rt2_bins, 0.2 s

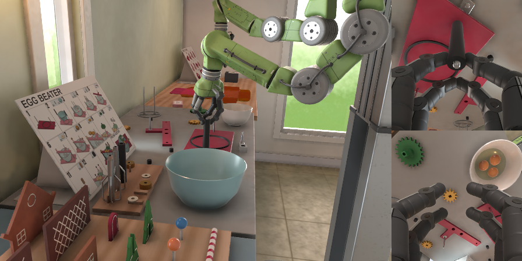R 437 -476 1087, 0 0 -100, -83 56 0, 25, tips 18 -21 147, 18 20 146, -18 20 146, -18 -21 146. L 438 7 961, 12 -21 -97, 87 49 0, 13, tips 18 14 146, 18 -15 146, -18 -5 146, -18 5 146. Base. Camera 313 1099 1269, 13 -94 -31, -99 -15 3

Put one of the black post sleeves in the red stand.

0 128 128 128 128 128 128 204 128 128 128 128 128 128 128 128 128 128 128 128 128 128 120 128 128 128 255 128 128 128 128 128 128 128 128 128 128 128 128 128 128 128
